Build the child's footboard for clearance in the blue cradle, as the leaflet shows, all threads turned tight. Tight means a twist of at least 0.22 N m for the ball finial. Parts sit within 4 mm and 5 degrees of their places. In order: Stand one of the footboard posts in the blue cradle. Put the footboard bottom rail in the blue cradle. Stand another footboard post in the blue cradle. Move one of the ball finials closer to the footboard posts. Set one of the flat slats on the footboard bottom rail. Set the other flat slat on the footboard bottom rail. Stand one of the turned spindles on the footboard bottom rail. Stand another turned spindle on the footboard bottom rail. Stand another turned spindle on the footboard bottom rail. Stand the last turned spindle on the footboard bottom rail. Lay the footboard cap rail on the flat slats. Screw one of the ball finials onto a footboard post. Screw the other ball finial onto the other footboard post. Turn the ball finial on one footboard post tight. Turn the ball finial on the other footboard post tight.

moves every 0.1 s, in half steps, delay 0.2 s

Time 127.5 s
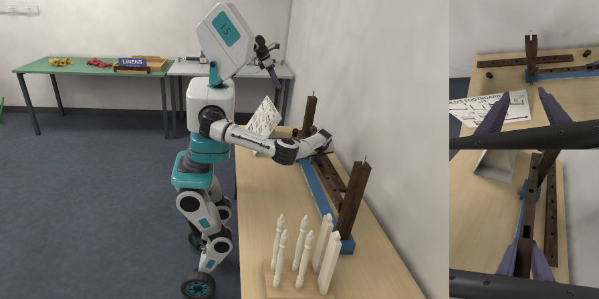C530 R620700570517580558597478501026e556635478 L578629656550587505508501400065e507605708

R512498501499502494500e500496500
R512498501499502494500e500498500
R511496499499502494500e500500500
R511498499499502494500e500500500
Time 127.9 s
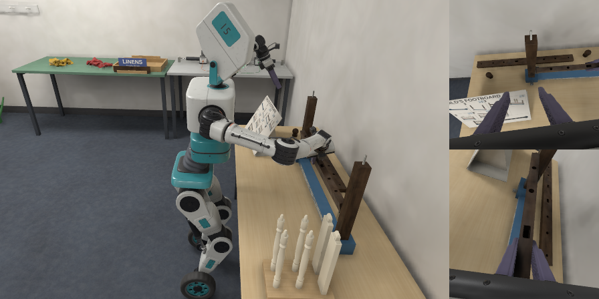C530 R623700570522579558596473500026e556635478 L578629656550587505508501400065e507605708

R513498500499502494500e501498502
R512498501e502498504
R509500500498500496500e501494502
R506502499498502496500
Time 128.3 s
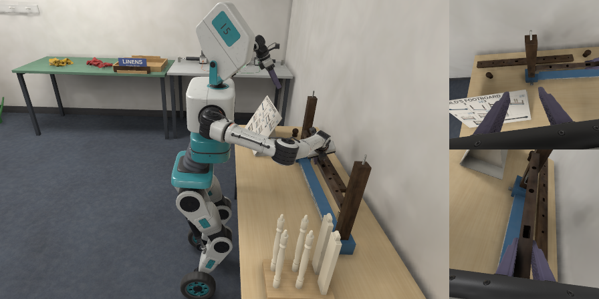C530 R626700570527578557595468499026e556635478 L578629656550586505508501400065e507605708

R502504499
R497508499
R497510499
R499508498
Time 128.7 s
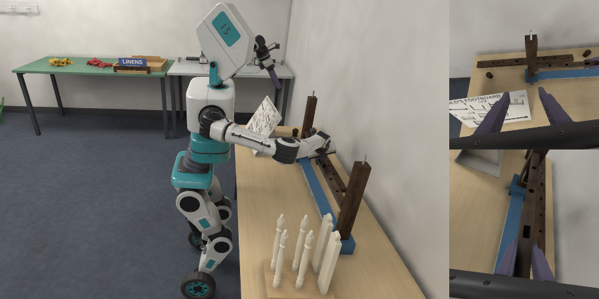C530 R627701570529577557594467498026e557635479 L578629656550587505508501400065e507605708

R497504499
R495502498500500500500
R491500500499500503500
R491500500501500506500
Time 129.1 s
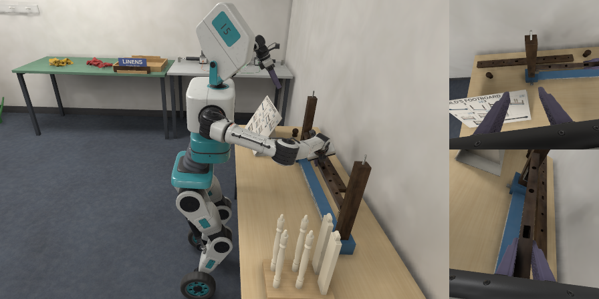C530 R627704570529577557594467498026e557636479 L578629656550586505508501400065e507605708

R494500501501500511500
R496504500501502515500
R497504499500502518500
R498506501500502518500
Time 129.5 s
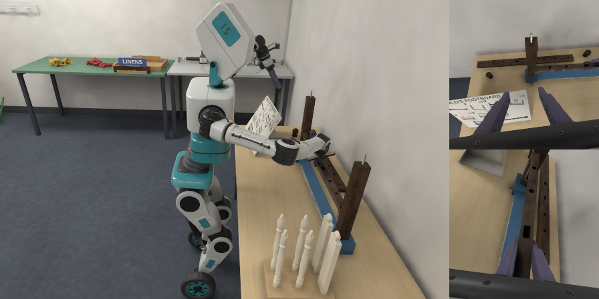C530 R626704570525578557596471499026e557636479 L578629656550586505508501400065e507605708

R498506501500502518500
R498504501500502518500
R500506500499502516500
R502506499499502516500
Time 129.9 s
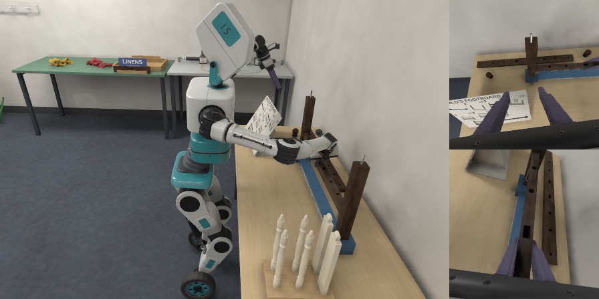C530 R626705570514581557599484499026e559638484 L578629656550587505508501400065e507605708

R504506500499500516500
R504504500500500513500
R502506499500502509500
R500506500
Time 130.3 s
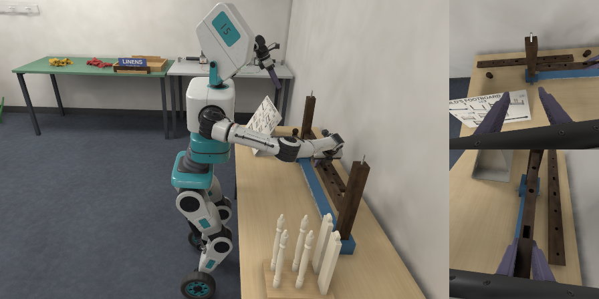C530 R627707570504582557600497499026e562640491 L578629656550586505508501400065e507605708

R500506500
R502508499
R500508500
R500508500
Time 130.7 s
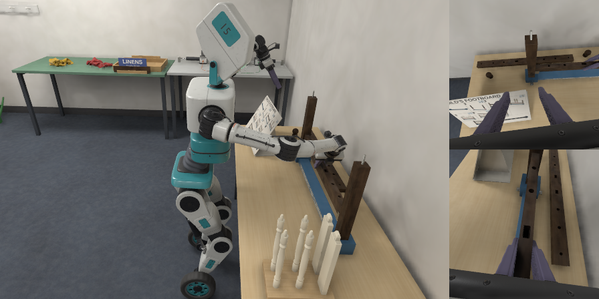C530 R627709570501582557600500498026e562641494 L578629656550586505508501400065e507605708

R499508498
R499508498
R500508500
R500508500
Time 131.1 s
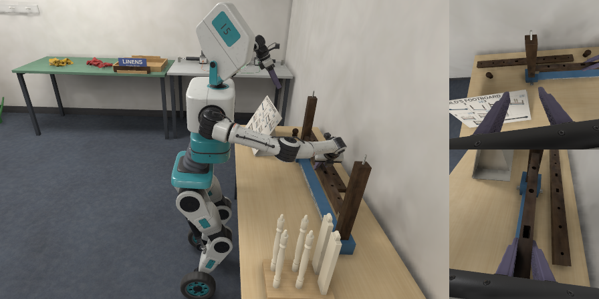C530 R627711570501582558600500498026e562642495 L578629656550587505508501400065e507605708

R500506500
R500504500
R500504500
hold
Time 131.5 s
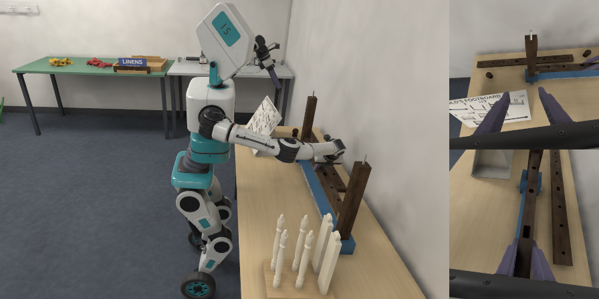C530 R627713570501582557600500498026e562643495 L578629656550586505508501400065e507605708

hold
R500498500
hold
hold
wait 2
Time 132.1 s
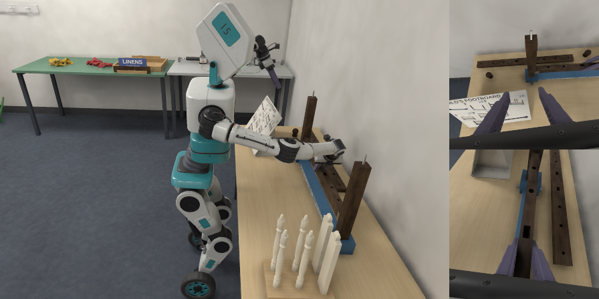C530 R627713570501582557600500498026e562643495 L578629656550587505508501400065e507605708

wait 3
R500500500500500500540
R500500500500500500540
R500500500500500500540
R500500500500500500540
R500500500500500500527
hold
hold
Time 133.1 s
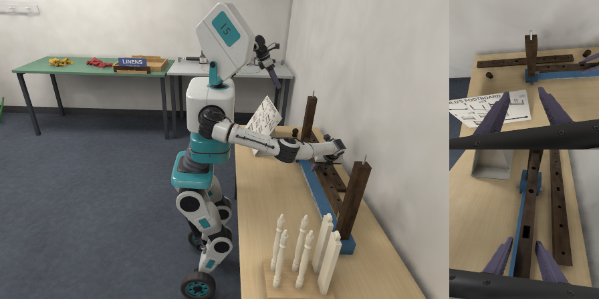C530 R627713570501582558600500498062e562643495 L578629656550586505508501400065e507605708

R499494494
R499486485
R500468473
R500446460
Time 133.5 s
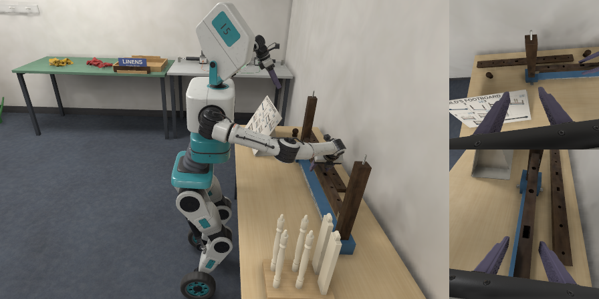C530 R627713569501582557600500498068e562643495 L578629656550586505508501400065e507605708

R500436455501502502500
R500438455499506503500
R502448463497512504500
R504460471497520504500
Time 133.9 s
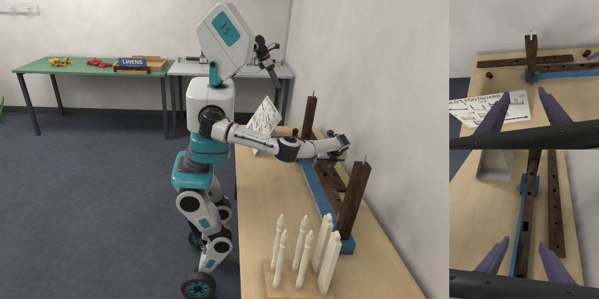C530 R627702561501582558600500497068e560638488 L578629656550586505508501400065e507605708

R506474479497526504500
R506484486495530504500
R509488491495532504500
R508490494495532504500
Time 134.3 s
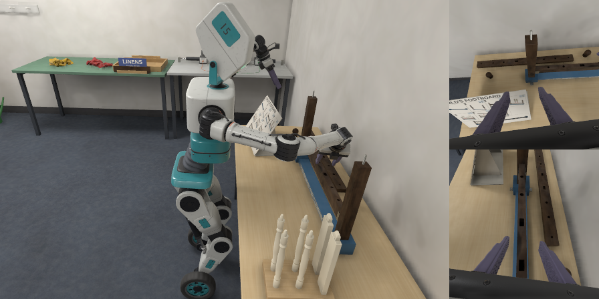C530 R628693555508583555598503483068e558632480 L578629656550586505508500400065e507605708

R507492492495532504500
R507492492495534504500
R507494492495534504500
R507494492495532504500
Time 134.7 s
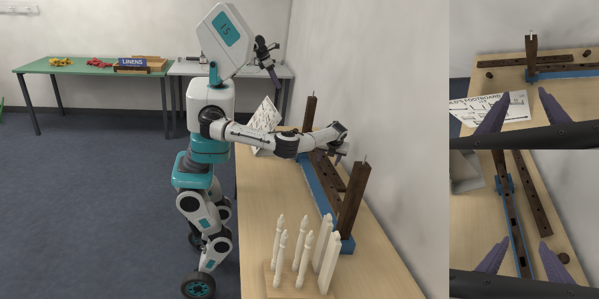C530 R630691553518585549591505459068e556627477 L578629656550586505508501400065e507605708

R507494492495532504500e499470503
R505494493495534504500
R505494493495534504500
R505494493495534504500
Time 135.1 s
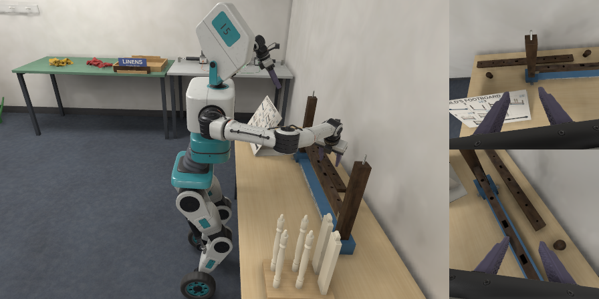C530 R631689551527587540577506437068e556622477 L578629656550586505508501400065e507605708

R505494493494534505500
R505494491494534505500
R505492491495534504500
R505494491495534504500
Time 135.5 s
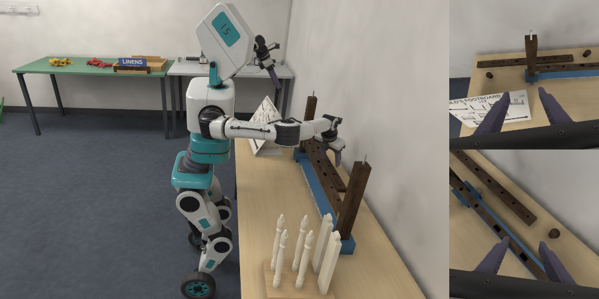C530 R632688549533590529558506418068e556617479 L578629656550586505508501400065e507605708

R505494491495534504500
R503494492495534504500
R505492491495532504500
R502494490495530504500
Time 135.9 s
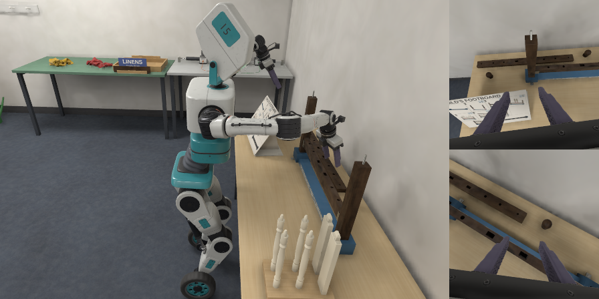C530 R633686548535592517534504406068e558612483 L578629656550586505508501400065e507605708

R502494490495528504500
R503492492495528504500
R503494496497522504500
R501498497496514502500
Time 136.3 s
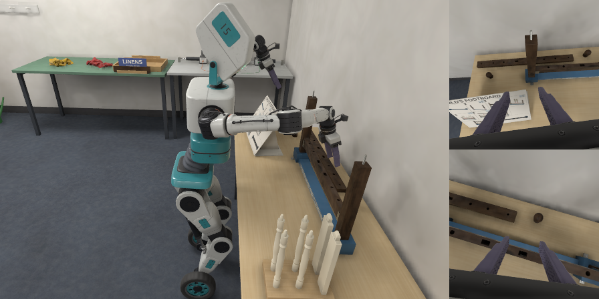C530 R634685545535593505511502401068e559609488 L578629656550586505508501400065e507605708

R499500498498506501500
hold
hold
R500500500500500500500
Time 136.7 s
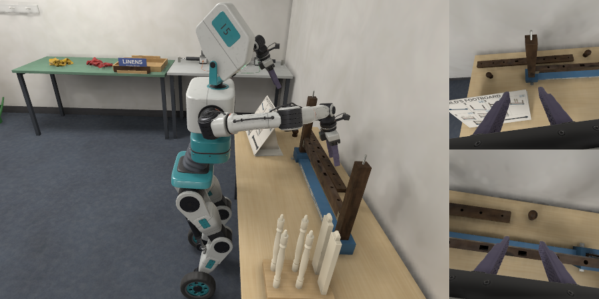C530 R634684545534594499499500400068e560608492 L578629656550586505508501400065e507605708

B506500500
B519500500
B532500500
R506506499 B535500500
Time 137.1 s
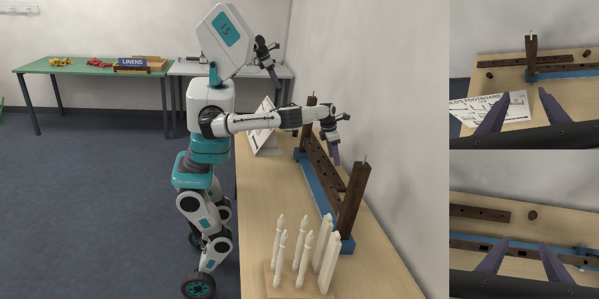C530 R635684545534594500498500400068e561608492 L579628656550586505508500400065e508605708

B527500500
hold
hold
hold
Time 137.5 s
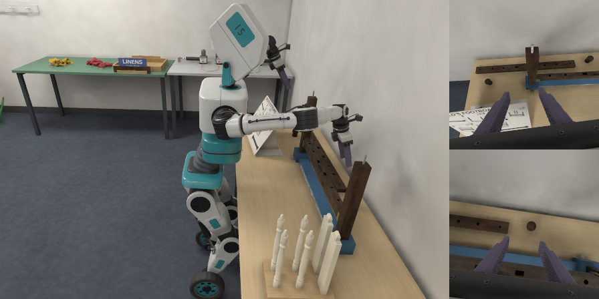C530 R649685544533594500498500400068e574608492 L594629656550587505508501400065e522605708

hold
hold
hold
hold
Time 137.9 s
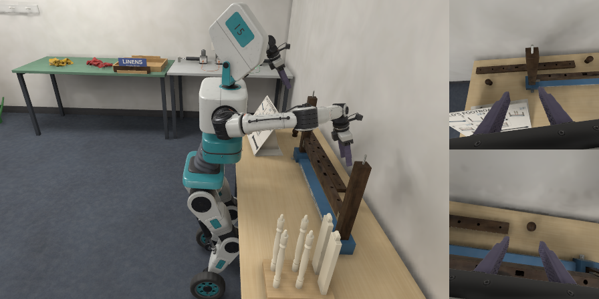C530 R649684545534594500499500400068e574608492 L592629656550586505508501400065e521605708

hold
hold
R500506500 L500506500
R500518500e500518500 L500518500e500518500
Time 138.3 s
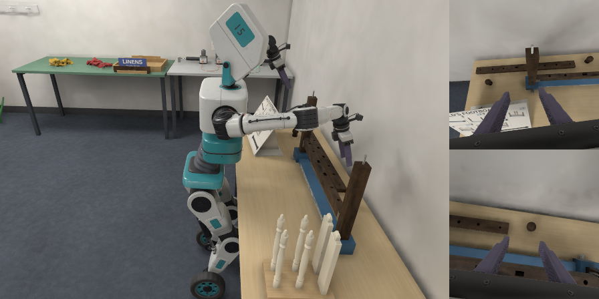C530 R649684544534594500499500400068e574608492 L593629656550586505508501400065e521605708

R500534500e500536500 L500534500e500534500
R500546500e500544500 L500546500e500544500
R500550500e500544500 L500550500e498546501
R500548500e500544500 L500546500e500546500
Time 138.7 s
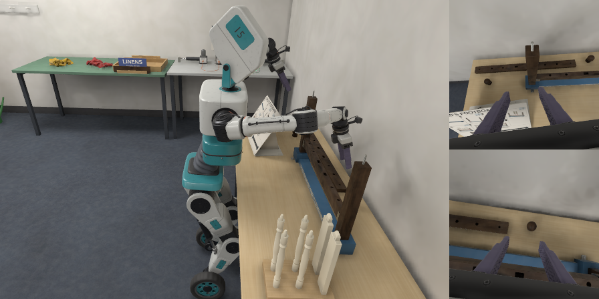C530 R649688544534594500499500400068e574613492 L593633656550587505508501400065e521609708

R500546500e500544500 L500544500e500544500
R500540500e500542500 L500540500e500542500
R500528500e500536500 L500528500e501536497
R500510500e501520502 L500512500
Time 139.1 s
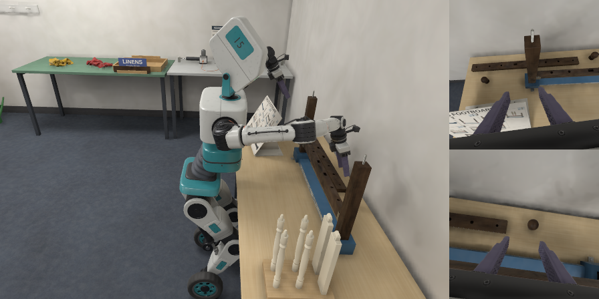C530 R649699544534594500499500400068e574623492 L593644655550586505508501400065e521619708

hold
hold
hold
hold
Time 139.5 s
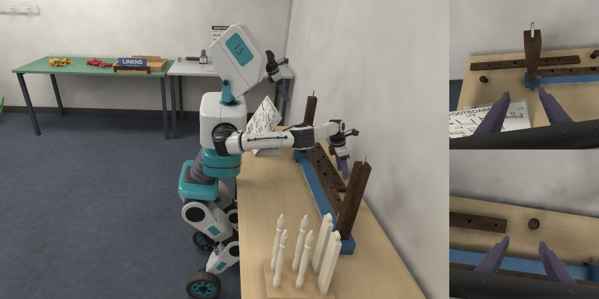C530 R649703545534594500499500400068e574627492 L593647655550586505508501400065e522624708

R504498498
R509496496
R519500489500502500500
R530510483
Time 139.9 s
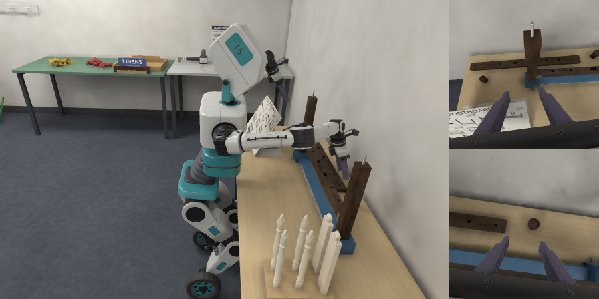C530 R649703544534594500498500400068e574627492 L593647655550586505508501400065e521624708

R537528480500502500500
R539542479
R532550480
R527554482499498498500
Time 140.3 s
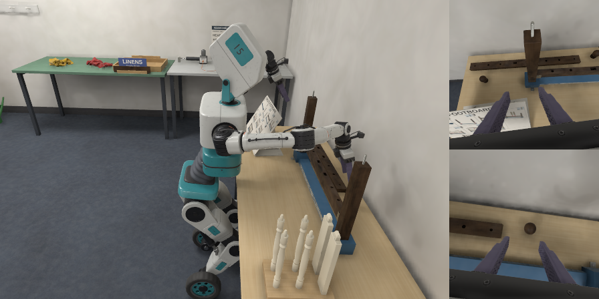C530 R655705541533594499497500400068e576631494 L593647655550586505508501400065e521624708

R524558486
R521558488501498497500
R516550492
R514536497
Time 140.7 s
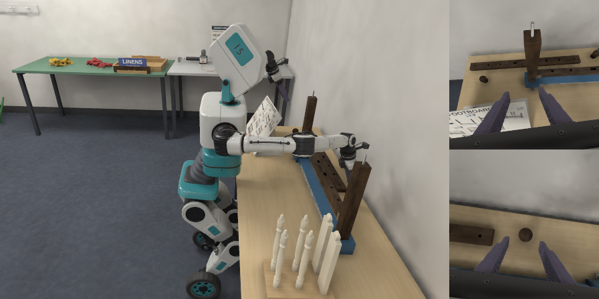C530 R661717537533594499498500400068e578639497 L593647655550586505508501400065e521624708

R509522500
R504512500
L500500500
hold
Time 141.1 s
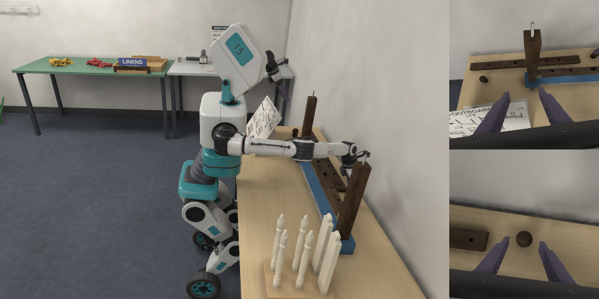C530 R664726536534594500499500400068e579645499 L593647656550586505508501400065e521624708

hold
R502506499
R504516498
R509530500498500501500
R515542499
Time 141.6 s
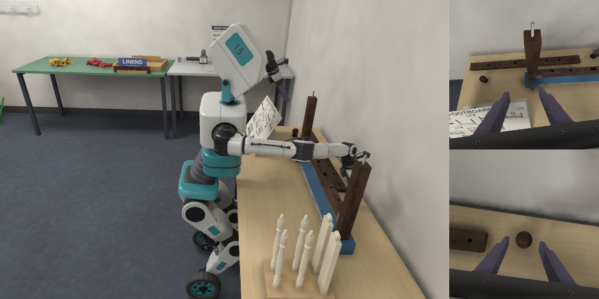C530 R665727536534594500498500400068e579645499 L593647656550586505508501400065e521624708

R518550500
R520550499
R515540499
R510526502
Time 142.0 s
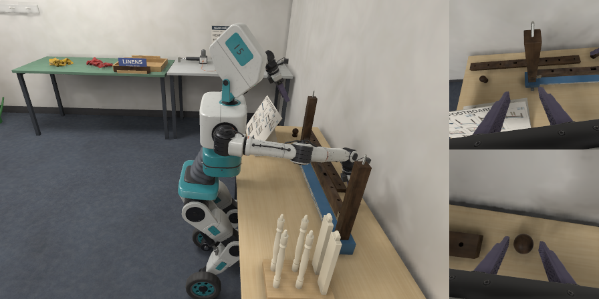C530 R668736536534594499499500400068e580652505 L593648656550586505508501400065e521624708

R506512499
hold
hold
R500500500
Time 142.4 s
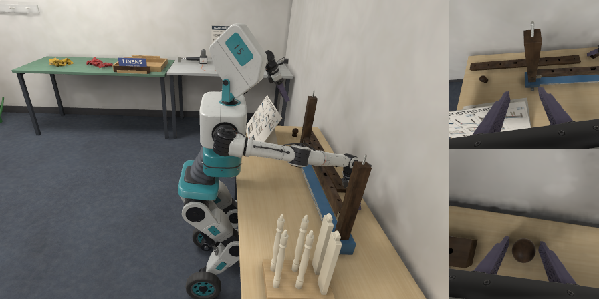C530 R670742536534594499499500400068e580658511 L593647656550586505508501400065e521624708

R500500500500500500460
R500500500500500500460
R500500500500500500460
R500500500500500500460
R500500500500500500490
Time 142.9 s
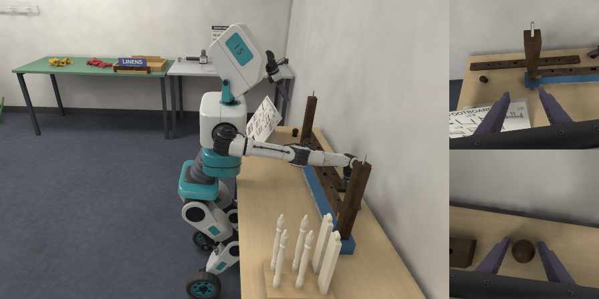C530 R670742536534594499499500400057e580658511 L593647656550586505508501400065e521624708

R500500500500500500490
R500500500500500500490
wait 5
R500494500
R500484500
R499468498
R498456501
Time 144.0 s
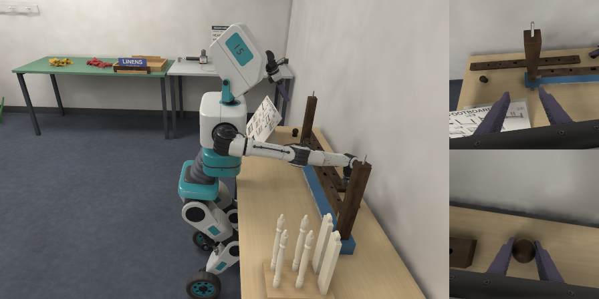C530 R670742536534594499499500400044e580658511 L593648656550586505508501400065e521624708

R496446502500500500500
R494440501
R483432502498500501500
R472426502496502500500
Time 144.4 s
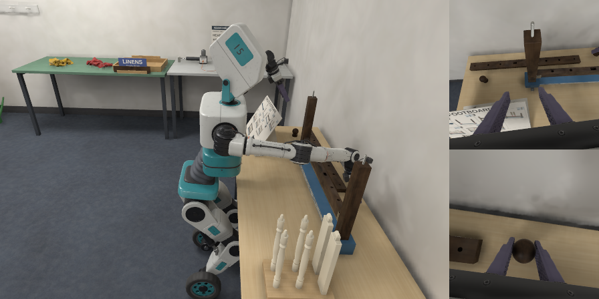C530 R670732536534594499498499400044e580652507 L593648656550586505508501400065e521624708

R462422505494502501500
R456420506494502501500e487432473
R450422507494502501500
R443426510495504503500
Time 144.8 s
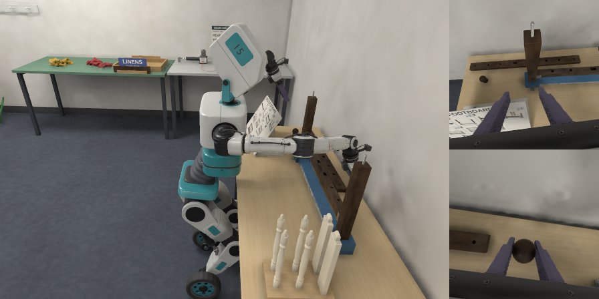C530 R664716536535594496497496400044e578639499 L593648656550586505508501400065e521624708

R435432512
R427438515496502502500
R422446518496502502500
R419458521
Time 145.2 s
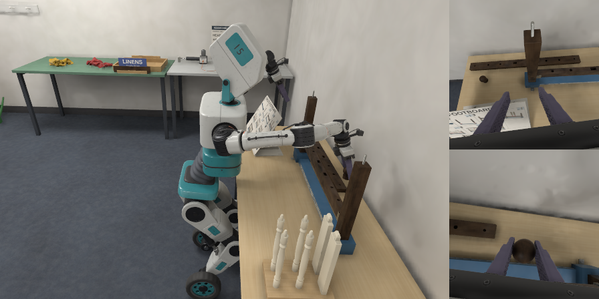C530 R652700538535593492496493400044e574626493 L593648656550587505508500400065e521624708

R416476523499500503500
R412492525e481470489
R415510526
R419526526501500502500
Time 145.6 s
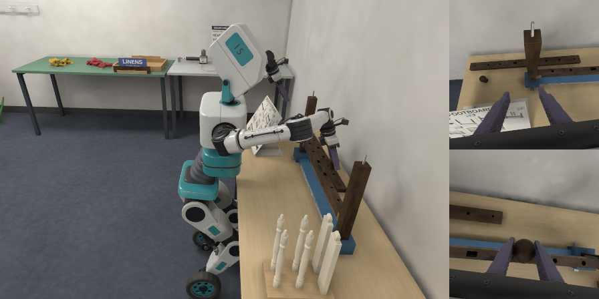C530 R634690543535593490495491401044e569617488 L593648656550587505508500400065e521624708

R425544528504498503500
R430558530505498502500
R440570527505498502500
R447576524505498502500
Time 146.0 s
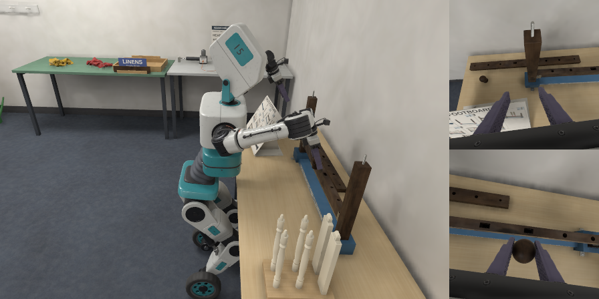C530 R616695549535593491495492400044e567614486 L593647656550586505508500400065e521624708

R453580523505498502500
R458584523504498500500e522534523
R463586520504498500500e523538524
R467586518505498502500e522548523
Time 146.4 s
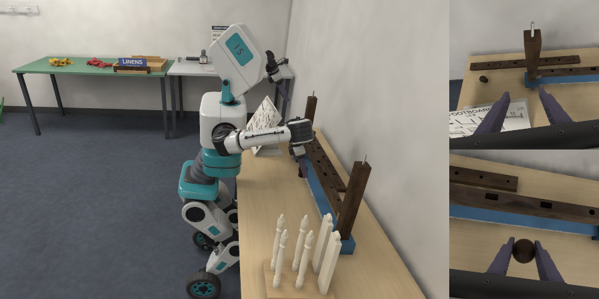C530 R604712554535594495497496400044e571620489 L593647655550586505508501400065e521624708

R474580515504498500500e519552517
R481570511504498500500e514546515
R490550507
R496530502
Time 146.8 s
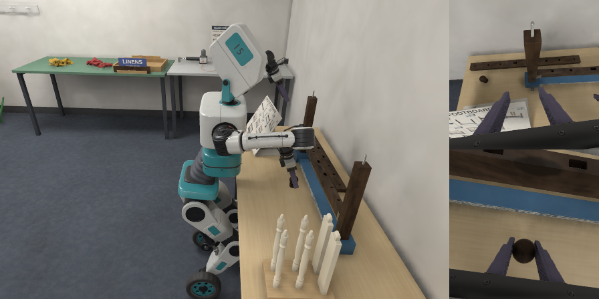C530 R596731558535594498498499400044e576631494 L593648656550586505508501400065e521624708

R498514501
R500506500
R500502500
hold
